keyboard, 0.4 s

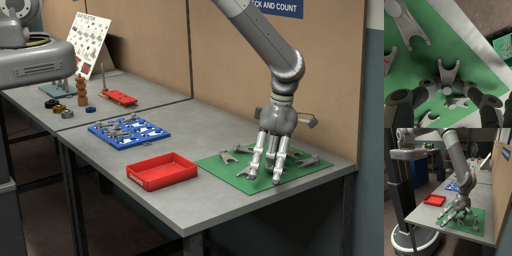R 185 624 1397, -15 99 2, -29 -3 -96, 19, tips 0 -23 176, 30 122 160, 0 19 177, -30 121 160. Base. Camera 652, -2 34 94, 100 5 0

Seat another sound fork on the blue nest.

> r12 k1 q1 x15 index 0 -8 6 middle 0 1 0 ring 0 -10 6
